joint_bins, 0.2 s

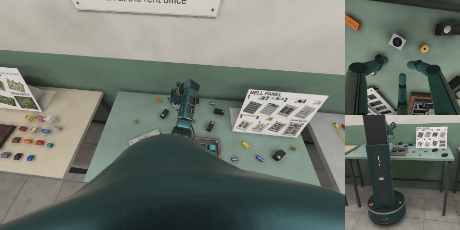R joints 20 27 77 38 -91 112, 545 -96 935, -1 0 -100, -60 -80 0, 42, tips 0 -45 153, 18 11 152, -18 11 152. Torso joints 788. Base. Head -7 62. Camera 94 -8 1664, 47 -5 -88, -12 -99 0

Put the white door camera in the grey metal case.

127 142 101 129 141 117 72 128 128 128 128 128 128 128 128 128 128 128 128 128 128 128
